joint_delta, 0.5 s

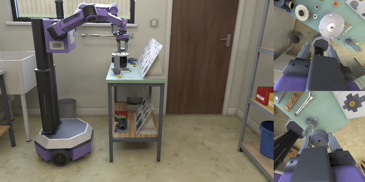R joints 119 20 60 83 -33 -91 22, 545 -75 998, 1 0 -100, 85 -53 1, 57. L joints 157 48 34 102 95 105 -164, 470 300 1117, 0 0 -100, 31 -95 0, 60. Torso joints 731. Base. Camera 511 -1913 1248, 8 95 -32, 100 -8 2

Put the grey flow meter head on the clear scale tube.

R531499511590500520541490 L501500500500500500500500 B500500500
